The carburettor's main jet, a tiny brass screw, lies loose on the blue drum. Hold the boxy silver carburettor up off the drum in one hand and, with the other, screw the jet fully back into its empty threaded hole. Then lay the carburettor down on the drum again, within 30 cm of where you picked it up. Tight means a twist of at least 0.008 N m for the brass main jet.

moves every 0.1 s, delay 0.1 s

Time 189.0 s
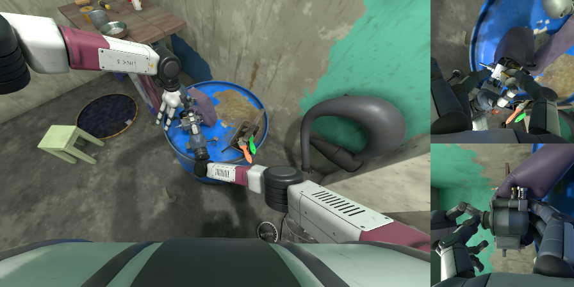C562 R468642353472484595496599515079t500451645i523549646m500548646r477548646e540602269 L458628354498600503562499579044t500532645i523397629m500469646r477400632e411531302

hold
L500499500
hold
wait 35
L500503500
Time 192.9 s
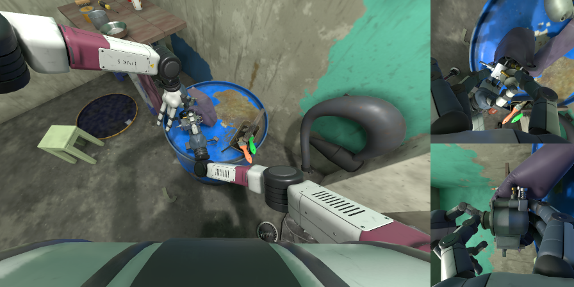C562 R468642353472484595496599515079t500451645i523549646m500548646r477548646e540602269 L458628354498600503562499579044t500532645i523397629m500469646r477400632e411531302

L500507501
L499507501
L500505500
hold
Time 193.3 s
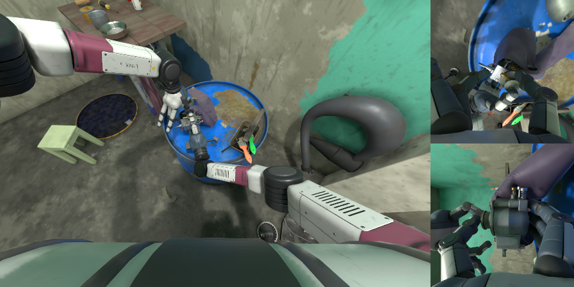C562 R468642353472484595496599515079t500451645i523549646m500548646r477548646e540602269 L458630354498600503562499579044t500532645i523397629m500469646r477400632e411533302

L500501500
hold
hold
Lt500501499
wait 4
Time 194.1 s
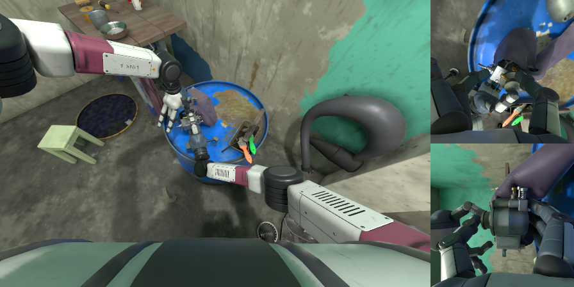C562 R468642353472484595496599515079t500451645i523549646m500548646r477548646e540602269 L458631354498600503562499579045t500533644i523397629m500469646r477400632e411533302

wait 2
L500501500
L500502500
L500503500500501500500
L498503501500508500500t500500501
L497501502500515500500t500500501
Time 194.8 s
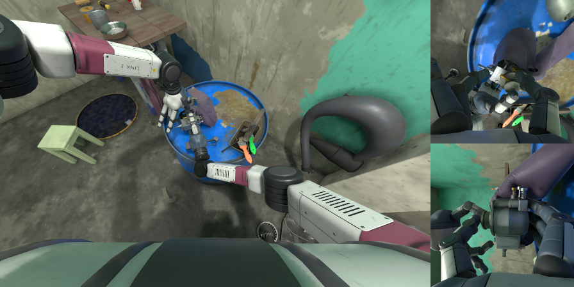C562 R468642353472485595496599515079t500452645i523549646m500549646r477548646e540602269 L457632354499600503565498576045t500532644i523397629m500469646r477400632e411533302

L496501503500519501500
L496501504500520501500
L496502504499519501500
L496502504499519501500
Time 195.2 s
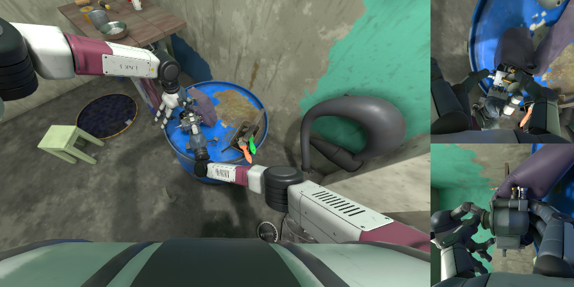C562 R468642353472485595496599515079t500452645i523549646m500549646r477548646e540602269 L456631356499600503584499555044t500532645i523397629m500469646r477400632e411535302

L497501504499520501500
L497501504500520501500
L498502504500519501500
L498502504499519502500t500501501
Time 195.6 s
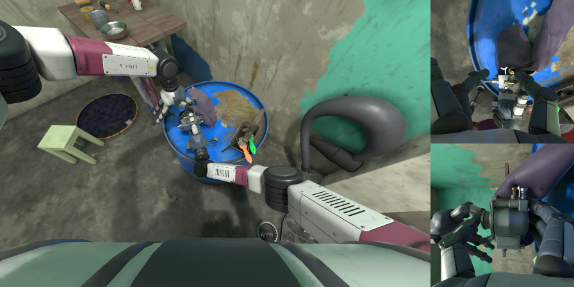C562 R468642353472485595496599515079t500452645i523549646m500549646r477548646e540602269 L455631358499600504596499529044t500531645i523397629m500469646r477400632e411536302

L499502505499520502500
L499502505500520501500t500502501
L499502505500520501500
L499502504499520502500
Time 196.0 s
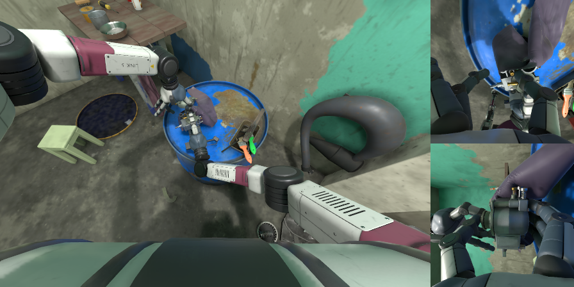C562 R468642353472485595496599515079t500452645i523549646m500549646r477548646e540602269 L455631361499600504600501500044t500532645i523397629m500469646r477400632e412538302

L500502504499519502500
L501502504500519501500t500502500
L501502505500520501500
L501502505500520502500
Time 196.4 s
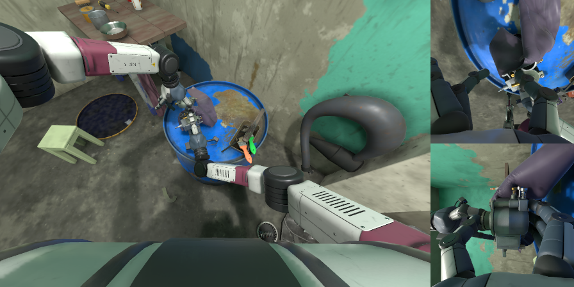C562 R468642353472485595496599515079t500452645i523549646m500549646r477548646e540602269 L455631363499600503596502472045t500532645i523397629m500469646r477400632e414539302

L502502504500520502500
L502502504500520501500
L502502504500519501500
L503501504500519501500
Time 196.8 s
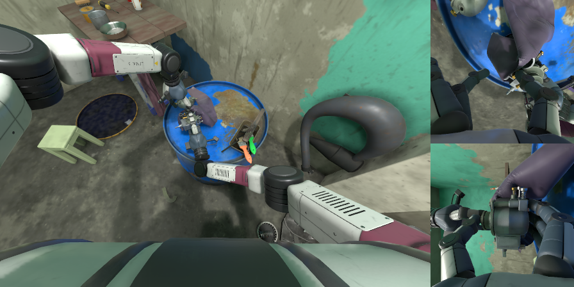C562 R468642353472485595496599515079t500452645i523549646m500549646r477548647e540602269 L456631365499600503584503446046t500533645i523397629m500469646r477400632e416541303

L504501504500520501500
L503502504500520501500
L503502503500519501500t500500501
L504501503500519502500t500500501
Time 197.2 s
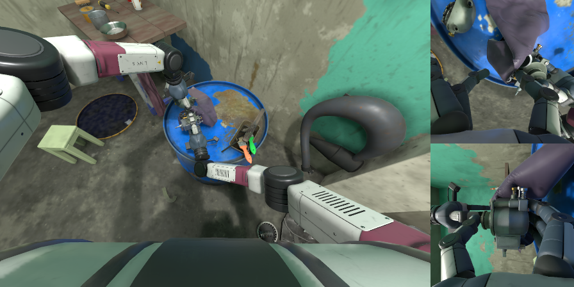C562 R468642353472485595496599515079t500452645i523549646m500549646r477548646e540602269 L457631367499600503565503424046t500533645i523397629m500469646r477400632e418542303

L505501503500520502500t500499500
L504502503500520501500
L504502502500519501500
L505502502500519501500
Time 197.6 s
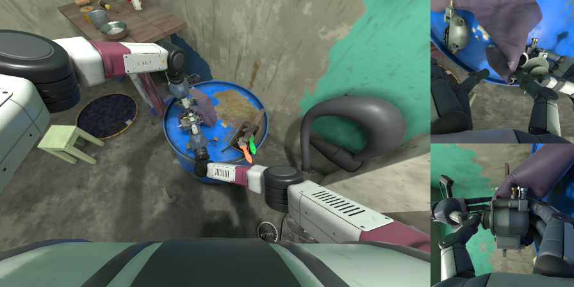C562 R468642353472485595496599515079t500452645i523549646m500549646r477548647e540602269 L459632368498600503541503409045t500532645i523397629m500469646r477400632e421543304

L505502502500520501500
L504502501500520501500
L505501501500519501500
L505501501501519501500
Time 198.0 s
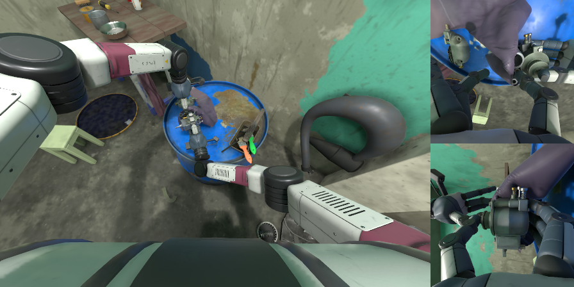C562 R468642353472485595496599515079t500452645i523549646m500549646r477548647e540602269 L462632368498600503514503401045t500532645i523397629m500469646r477400632e424545304

L505502500501520501500
L505502500500520501500
L505502499500520501500
L505502499500519500500
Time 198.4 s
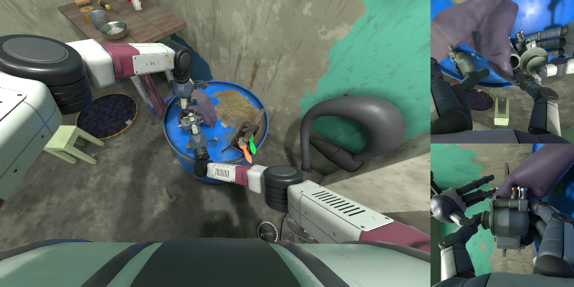C562 R468642353472485595496599515079t500452645i523549646m500549646r477548647e540602269 L464632368498600503485503401045t500532645i523397629m500469646r477400632e425545304

L504502499500519500500
L505502499500518501500
L503502499501512501500
hold
